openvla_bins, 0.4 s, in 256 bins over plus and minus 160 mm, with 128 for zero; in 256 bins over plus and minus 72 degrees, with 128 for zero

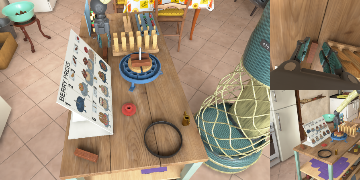R -185 -289 1113, 1 63 77, 100 -5 3, 42. Base. Camera 726, -1 -64 -77

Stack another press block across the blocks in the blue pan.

128 132 133 128 128 128 96 128 128 128
